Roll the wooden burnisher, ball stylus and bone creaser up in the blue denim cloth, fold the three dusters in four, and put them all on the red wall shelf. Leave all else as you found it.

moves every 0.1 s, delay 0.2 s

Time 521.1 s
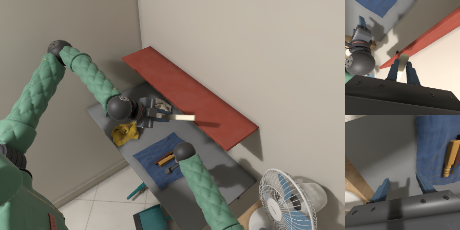C546 R516768412514598511437500578070e543704285 L491697437576556533507442581021e365671513

L479520496492489507500
L482522497491489506500
L485525498491488506500
L490528500491488505500
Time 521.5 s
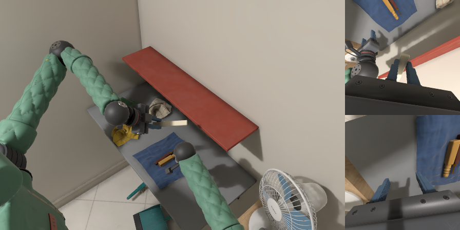C546 R516768412514598511437500578070e543704285 L482707436564567536499453588021e367671512

L494530500490488504500
L497530501490488504500e508519503
L497530501490488504500e508519502
L497530500490489504500e507520502
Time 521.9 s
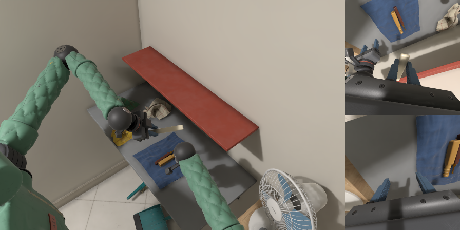C546 R516768412514598511437500578070e543704285 L479719436553576536486466593021e370677513

L497530500490489503500e505520502
L497530501491488503500
L497531501491488503500
L498532501491488503500
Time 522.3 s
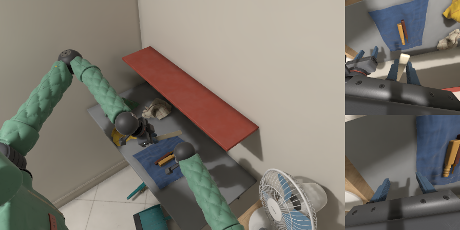C546 R516768412514598511437500578070e543704285 L478733437543584533471478593021e373684514

L500533502491489503500
L503537503492489502500e505526501
L506542504493489500500e504527501
L508543505494490499500
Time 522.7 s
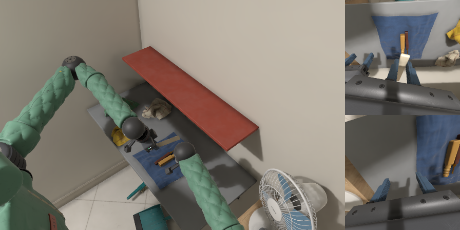C546 R516768412514598511437500578070e543704285 L478747438534590528456489589021e374693515

L510544506494490499500
L509541506495490500500
L507536505496492500500e505525498
L505525503497494499500e504516498
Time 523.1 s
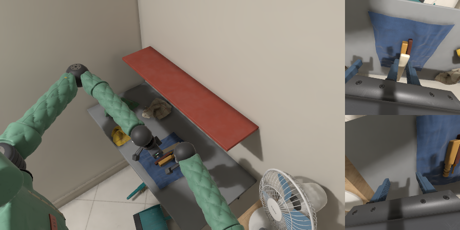C546 R516768412514598511437500578070e543704285 L482766441530592525443497582021e375705515

L502512501
L500505500499499499500
L500500500500499500500
hold
